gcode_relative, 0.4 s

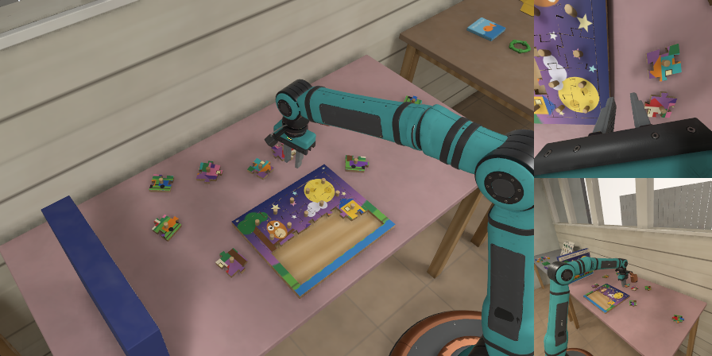R 757 192 72, -1 0 -100, 92 38 -1, 26. Camera -29 746 1099, 56 -33 -76, -51 -86 0

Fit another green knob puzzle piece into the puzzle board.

G91 G1 X56.1 Y22.3 Z-18.9
